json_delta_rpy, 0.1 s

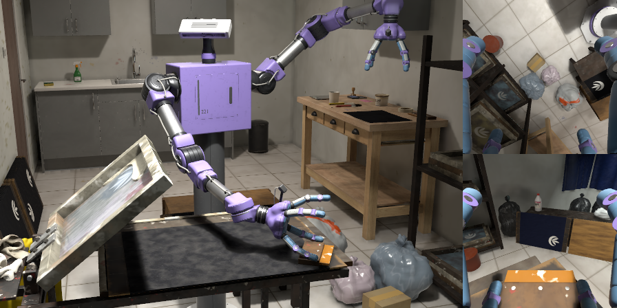R 876 18 106, 66 74 -14, 46 -55 -70, 195, tips 0 -113 176, 112 0 177, 3 105 181, -108 -3 180. L 432 662 578, 0 0 -100, 0 -100 0, 195, tips 0 110 179, 110 0 179, 0 -110 179, -110 0 179. Camera 2273 -980 795, -87 42 -25, 44 90 -1

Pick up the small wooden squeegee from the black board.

{"right": {"position": {"x": 0.0, "y": -0.1, "z": 0.0}, "middle": {"middle_x": -0.3, "middle_y": 2.0, "middle_z": -1.5}, "ring": {"ring_x": -1.5, "ring_y": 0.5, "ring_z": -1.5}}, "left": {"position": {"x": 0.1, "y": 0.0, "z": 0.0}}}
